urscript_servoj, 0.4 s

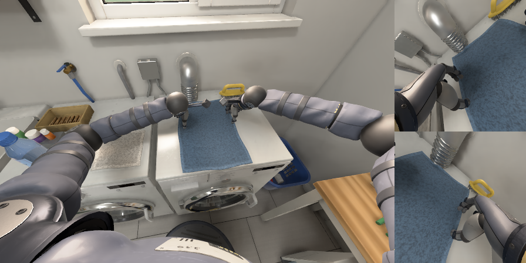R joints 88 25 -100 84 -121 52 -127, 647 -46 60, 2 1 -100, 94 33 2, 55, tips 15 12 124, 24 82 125, 6 82 125, -10 40 66, -21 39 60. L joints 58 38 -63 109 30 -95 76, 568 175 60, 2 1 -100, -94 -33 -2, 56, tips 15 -11 124, 24 -82 125, 7 -83 126, -10 -40 66, -22 -39 59. Torso joints 678. Base. Head 12 50. Camera 126 16 535, 63 13 -77, 21 -98 0
servoj([1.5344, 0.4376, -1.7481, 1.4695, -2.1143, 0.9057, -2.2150]) # right
rq_move(108) # right
set_thumb([0.015, 0.012, 0.124]) # right
set_index([0.024, 0.082, 0.125]) # right
set_middle([0.006, 0.082, 0.125]) # right
set_ring([-0.010, 0.040, 0.066]) # right
set_little([-0.021, 0.039, 0.060]) # right
servoj([1.0038, 0.6637, -1.0980, 1.9060, 0.5167, -1.6606, 1.3205]) # left
rq_move(106) # left
set_thumb([0.015, -0.011, 0.124]) # left
set_index([0.024, -0.082, 0.125]) # left
set_middle([0.007, -0.083, 0.126]) # left
set_ring([-0.010, -0.040, 0.066]) # left
set_little([-0.022, -0.039, 0.059]) # left
set_torso([0.678])
set_base([0.000, 0.000, 0.0000])
set_head([0.2092, 0.8731])

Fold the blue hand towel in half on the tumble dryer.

servoj([1.5270, 0.4361, -1.7506, 1.4664, -2.1239, 0.9002, -2.2098]) # right
rq_move(106) # right
set_middle([0.006, 0.083, 0.125]) # right
servoj([0.9947, 0.6629, -1.1012, 1.9057, 0.5067, -1.6556, 1.3280]) # left
set_ring([-0.010, -0.040, 0.065]) # left
set_little([-0.021, -0.039, 0.059]) # left
set_base([0.000, 0.000, 0.0004])
